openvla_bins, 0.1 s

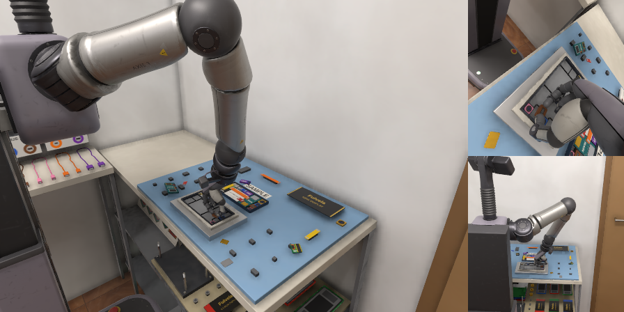R -47 156 743, 16 97 17, -59 -4 80, 9, tips 15 24 91, 15 52 92, 6 38 52, -8 36 47. Base. Camera 486, -2 -92 -40

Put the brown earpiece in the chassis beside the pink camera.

128 130 129 127 128 129 0 128 128 128 128 128 128 128 128 128 128 128 128 128 128 128
